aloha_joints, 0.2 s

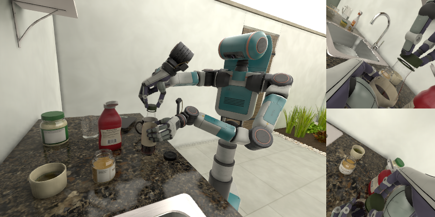R joints 85 33 -62 92 43 -115 84, 611 -200 211, 0 0 -100, 70 -71 0, 30, tips 15 22 122, 25 67 123, 7 67 123, -8 29 64, -17 31 56. L joints 47 -1 -64 87 -28 -64 147, 610 -202 106, 63 -74 -24, -76 -65 0, 55, tips 16 -12 123, 21 -82 123, 3 -82 123, -13 -82 119, -28 -78 107. Torso joints 420. Camera 1064 167 355, -80 -55 -26, -58 81 7
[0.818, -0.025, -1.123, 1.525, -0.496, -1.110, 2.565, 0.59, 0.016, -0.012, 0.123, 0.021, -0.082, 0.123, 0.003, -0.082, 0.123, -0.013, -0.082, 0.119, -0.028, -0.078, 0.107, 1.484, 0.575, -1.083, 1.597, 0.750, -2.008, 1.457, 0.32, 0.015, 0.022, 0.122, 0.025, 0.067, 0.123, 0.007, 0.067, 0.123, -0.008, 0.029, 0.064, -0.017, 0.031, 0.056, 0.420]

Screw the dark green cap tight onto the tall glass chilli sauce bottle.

[0.819, -0.025, -1.124, 1.523, -0.497, -1.109, 2.566, 0.43, 0.015, -0.044, 0.113, 0.021, -0.063, 0.121, 0.004, -0.071, 0.121, -0.012, -0.076, 0.119, -0.027, -0.078, 0.107, 1.709, 0.535, -1.431, 1.461, 1.004, -2.015, 1.854, 0.16, 0.022, 0.058, 0.107, 0.021, 0.048, 0.117, 0.005, 0.051, 0.116, -0.008, 0.029, 0.063, -0.016, 0.031, 0.057, 0.420]
